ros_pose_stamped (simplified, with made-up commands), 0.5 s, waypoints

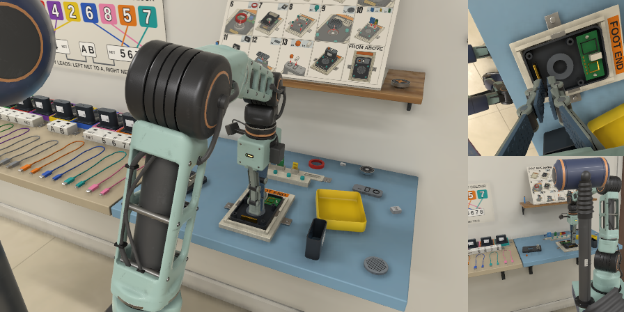R 435 99 64, 0 3 -100, 98 18 1, 8. Base. Camera -148 -317 578, 68 56 -48, 63 -77 -1
pose: {position: {x: 0.4349, y: 0.0987, z: 0.0640}, orientation: {x: -0.639, y: -0.769, z: -0.011, w: 0.008}}
gripper: {position: 0.0080}
base: {forward: 0.0000, left: 0.0000, turn_left: 0.000}

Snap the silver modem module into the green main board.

pose: {position: {x: 0.5735, y: -0.0315, z: 0.0699}, orientation: {x: -0.806, y: -0.584, z: -0.076, w: 0.057}}
gripper: {position: 0.0090}
base: {forward: 0.0000, left: -0.0001, turn_left: 0.000}
